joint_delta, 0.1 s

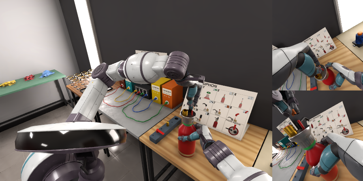R joints 114 58 -77 127 56 -35 104, 688 -4 989, -1 86 -50, 100 1 1, 85, tips 22 5 154, 30 110 154, 6 111 155. L joints 155 29 -85 106 84 -96 82, 690 -25 1181, -1 -1 -100, -100 -10 1, 0, tips 22 -43 153, 24 -70 155, 9 -55 83. Torso joints 283. Base. Camera 117 -340 1577, 55 72 -43, 76 -65 -11

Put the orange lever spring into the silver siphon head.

R499500501500500500502485t503531498i499480499m500488500 L498501499502498501502500t502494498i501506498m500500500 B500500500
